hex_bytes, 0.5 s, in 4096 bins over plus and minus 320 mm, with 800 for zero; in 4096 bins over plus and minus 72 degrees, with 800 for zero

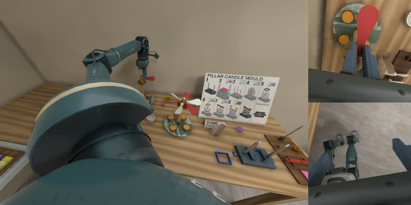R 480 59 -161, 0 100 0, 49 0 -87, 110. L -63 334 661, 3 100 -2, -13 -1 -99, 11. Base. Head 61 41. Camera 1355, 0 65 76, 100 0 0

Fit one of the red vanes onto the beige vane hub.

8008008008008008000007FC801848800800800FCA800800800800800
